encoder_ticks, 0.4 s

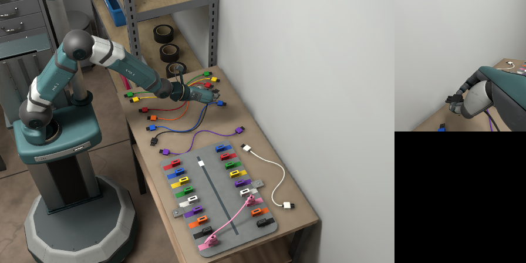R joints -81 31 109 -23 67, 133 669 163, -45 69 -57, 84 55 0, 10, tips 16 29 124, 15 64 126, 6 45 62. Torso joints 563. Base. Camera 1297 135 1434, -60 24 -76, 37 93 0
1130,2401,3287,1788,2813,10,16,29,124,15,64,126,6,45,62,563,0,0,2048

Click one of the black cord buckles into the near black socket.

1152,2210,3390,1890,2798,0,19,61,110,21,31,111,6,45,63,563,0,0,2048
